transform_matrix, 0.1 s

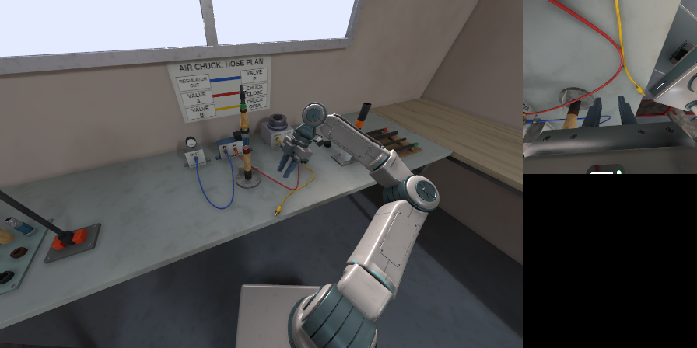R 492 82 100, -20 38 -90, -88 -48 0, 30. Base. Camera 6 152 540, 73 2 -68, 3 -100 0
matrix: 0.436 -0.877 -0.204 0.492 -0.791 -0.481 0.378 0.082 -0.430 -0.004 -0.903 0.100; gripper: 0.030
base: 0.000 0.000 0.000

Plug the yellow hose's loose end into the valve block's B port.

matrix: 0.566 -0.780 -0.266 0.466 -0.705 -0.625 0.334 0.082 -0.427 -0.002 -0.904 0.093
